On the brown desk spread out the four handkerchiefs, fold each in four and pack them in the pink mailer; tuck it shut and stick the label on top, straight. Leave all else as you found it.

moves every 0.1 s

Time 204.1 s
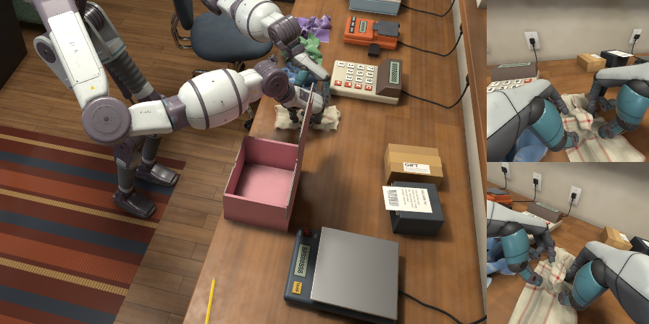C548 R548742508503597526599501486013t522531654i524574655m509555593e413693452 L553744524489587451402499520027t523475653i522408654m509446593e475717655

Rt499508499i501493500
Rt499508499i501494500 Lt498496500i500504500
Ri501495500 Li500505500
Rt499506500i501493499 Lt499496500i500506500
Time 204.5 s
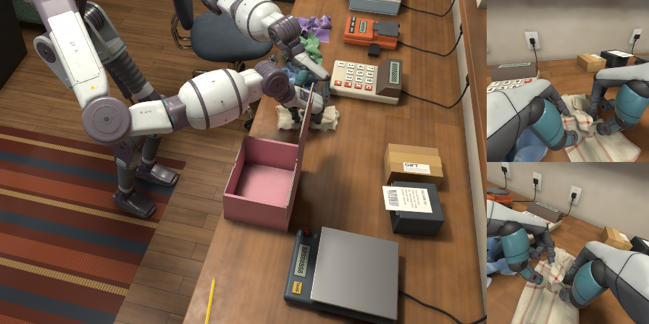C548 R548742508503597526599501486003t523538653i525568655m509555593e413693452 L553743524489587451402499520023t522472653i522412655m509446593e475717656

Rt499506500 Lt499496500i500505500
Rt499506500i500495499 Lt499495500i501506500
Rt499506499i500496499 Lt499495500i501506500
Rt500513496i502488496m500500497 Lt499495500i501506500
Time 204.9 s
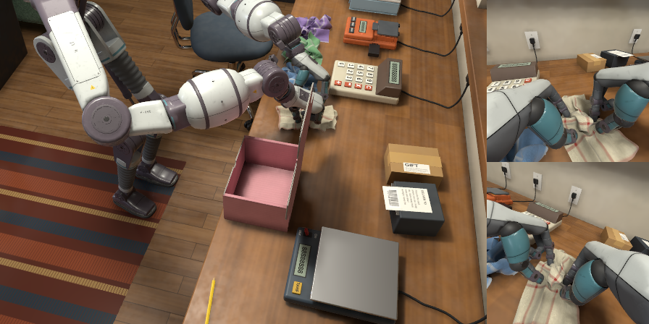C548 R548742508503597526599501486000t522541654i525564655m509555593e413693452 L552743524489587451402499520017t523469654i523418655m509446593e475717656

Rt501521493i504481492m500499496 L501504499t499494500i501506500
Rt501522493i504480492m500500496 Lt498493499i500506500
Rm500500496 Lt498492499i500506500
Rm500500496 Lt498493499i500506500
